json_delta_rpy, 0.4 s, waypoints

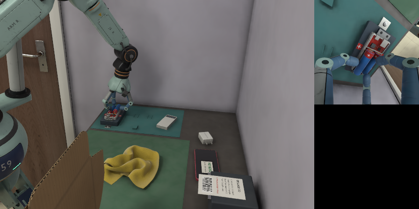R 185 437 43, -20 -6 -98, -94 -26 21, 42, tips 0 -27 132, 26 15 134, -26 15 134. Base. Camera 795 -449 556, -38 82 -42, 90 43 2

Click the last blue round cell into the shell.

{"arm": {"position": {"x": 18.0, "y": 5.0, "z": 1.9}, "rotation": {"roll": 3.2, "pitch": -10.6, "yaw": 0.1}, "grip": 0.27, "thumb": {"thumb_x": 0.0, "thumb_y": -0.4, "thumb_z": 0.3}, "index": {"index_x": -1.3, "index_y": -0.8, "index_z": -0.5}, "middle": {"middle_x": 2.5, "middle_y": -1.6, "middle_z": -1.0}}}
